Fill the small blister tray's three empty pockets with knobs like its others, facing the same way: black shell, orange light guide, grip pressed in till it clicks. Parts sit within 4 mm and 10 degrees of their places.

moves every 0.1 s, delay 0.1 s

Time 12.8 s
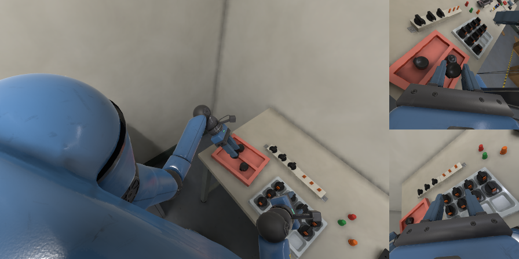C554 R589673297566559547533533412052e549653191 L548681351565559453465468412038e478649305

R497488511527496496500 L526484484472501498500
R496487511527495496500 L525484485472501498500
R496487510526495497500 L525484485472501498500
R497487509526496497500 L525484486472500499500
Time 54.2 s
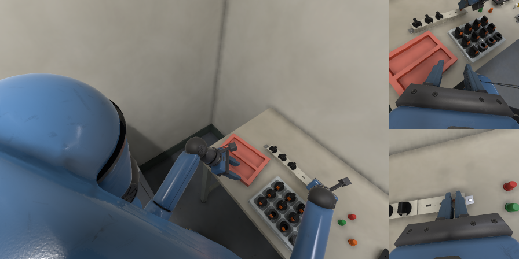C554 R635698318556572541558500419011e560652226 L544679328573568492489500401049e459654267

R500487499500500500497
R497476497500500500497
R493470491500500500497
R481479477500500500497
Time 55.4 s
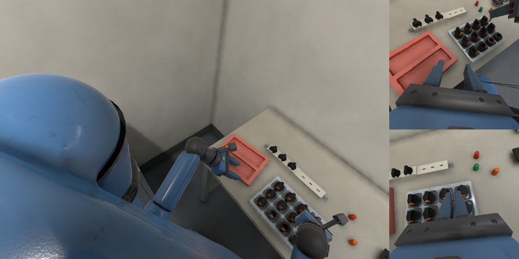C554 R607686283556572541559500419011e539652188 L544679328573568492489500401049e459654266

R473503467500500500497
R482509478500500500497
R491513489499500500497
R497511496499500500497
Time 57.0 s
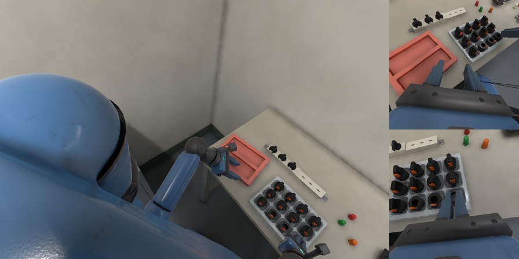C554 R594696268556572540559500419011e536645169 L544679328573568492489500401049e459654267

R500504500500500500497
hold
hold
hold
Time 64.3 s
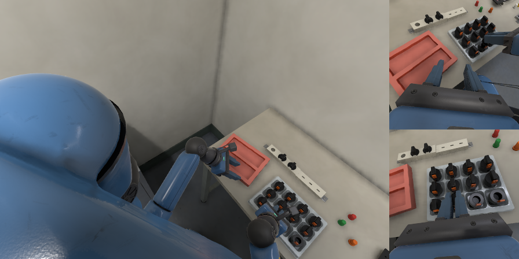C554 R580691293558570542558500419012e550653189 L544679328573568492489500401049e459654267

R500505500
R500506500
R500507500
R500506500
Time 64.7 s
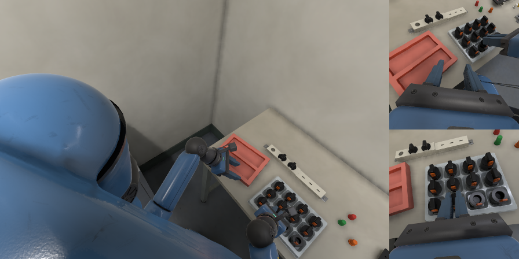C554 R580694293558570542558500419012e550653189 L544679328573568492489500401049e459654266

R500505500
R500505500
hold
hold
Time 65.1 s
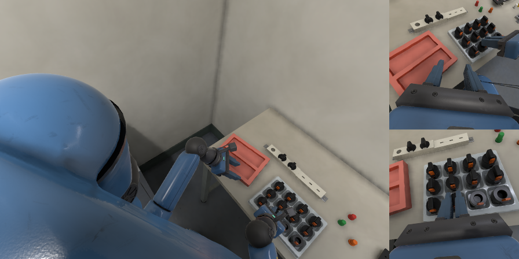C554 R580696294558570542558500419012e550653189 L544679328573568492489500401049e459654266

R500504499
R500507499
R500510499499500501500
R501513498
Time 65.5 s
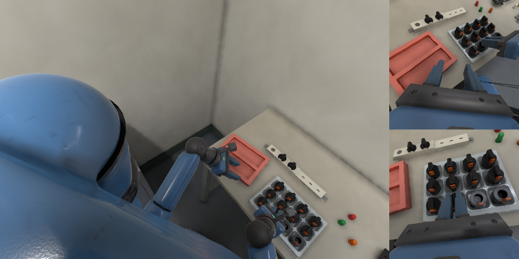C554 R580696294559569542558500419012e550653189 L544679328573568492489500401049e460654267

R501515498
R502518498
hold
hold
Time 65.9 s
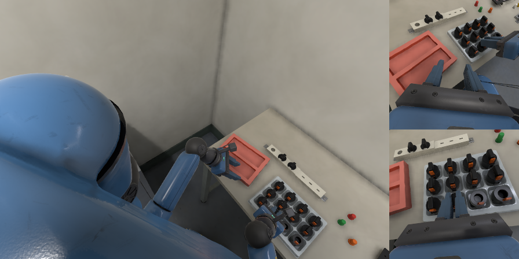C554 R581697295559569543558501419012e551653190 L544679329573568492489500401049e460654267

R502514498
R502511499
R502506499
R501501500
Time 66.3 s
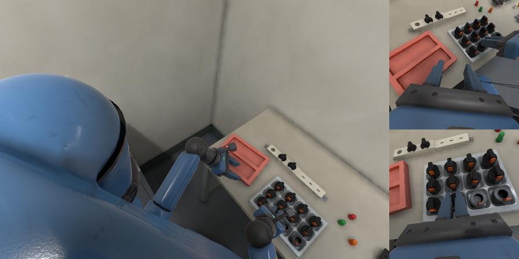C554 R581696294558569542559500419012e550653190 L544679328573568492489500401049e460654267

R501498500
R501496501
R500497501
R499500500
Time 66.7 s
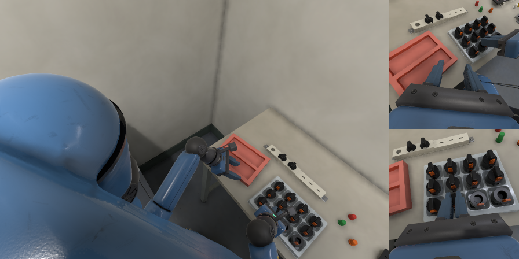C554 R580695294557571541558500419012e550653190 L544679328573568492489500401049e459654266

R499503500
R500503500
R500502500
hold
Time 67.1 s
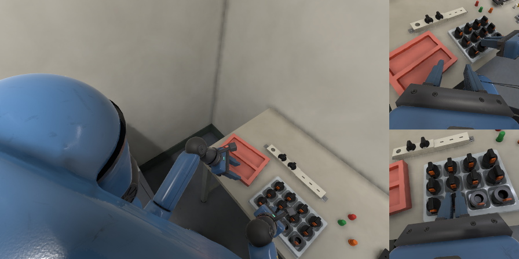C554 R580696294558570541558500419012e550653190 L544679328573568492489500401049e459654266

hold
hold
hold
hold
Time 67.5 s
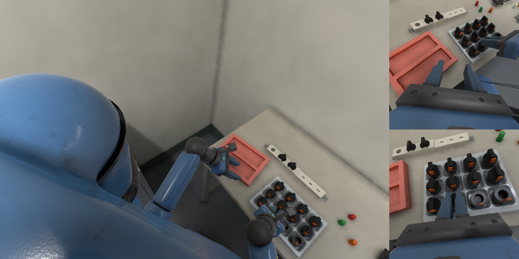C554 R580696294558570542558500419012e550653190 L544679328573568492489500401049e459654267

hold
R500501500500500500512
hold
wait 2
R500498500
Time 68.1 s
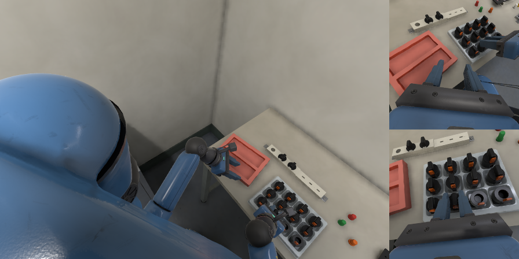C554 R580697294558570542558500419024e550653190 L544679328573568492489500401049e459654266

R500492500
R502487503
R507483515
R512482529
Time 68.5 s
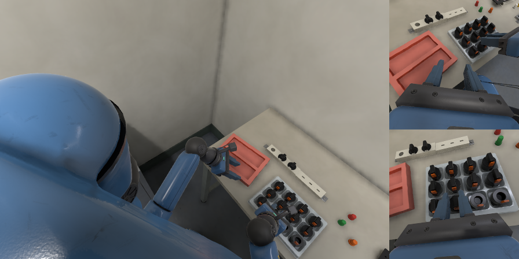C554 R581693295558570542558500419024e550653190 L544679328573568492489500401049e459654267

R517488541
R521495549499500500532
R522498552
R522498552
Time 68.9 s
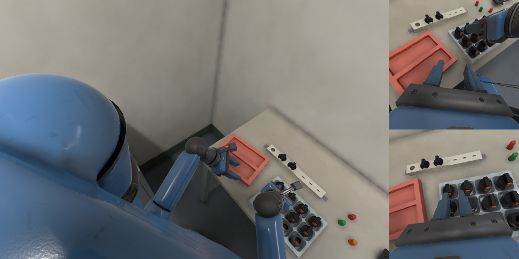C554 R589688314558571541558499419024e549655208 L544679328573568492489500401049e459654266

R522498552
R522498552500500501500
R521498551
R520498550
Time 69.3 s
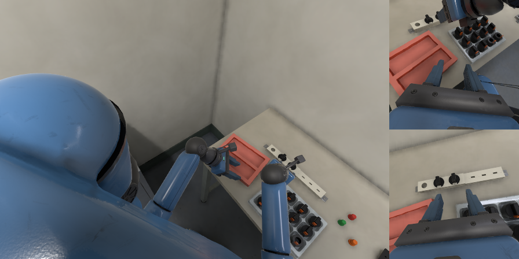C554 R599688337557571541558499419056e553652232 L544679328573568492489500401049e459654267

R518501545
R515505536
R509511522
R503514510
